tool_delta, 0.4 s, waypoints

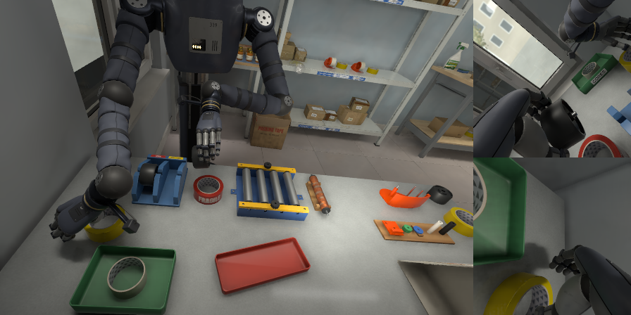R -332 572 359, -26 85 45, -71 15 -68, 66, tips 15 6 124, 21 86 125, 4 87 125, -12 89 122, -28 94 107. L -37 446 565, 16 90 -40, 9 39 92, 68, tips 15 -6 125, 22 -90 125, 4 -87 125, -12 -82 122, -27 -81 111. Base. Camera 628, 9 62 78, 99 -14 0

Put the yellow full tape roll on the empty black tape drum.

R509503515500500500469t500516500i500485500m500484500r500485500l500480502 L500500500500500500485t502480499i499515500m500507500r500500500l499497498 B500500500
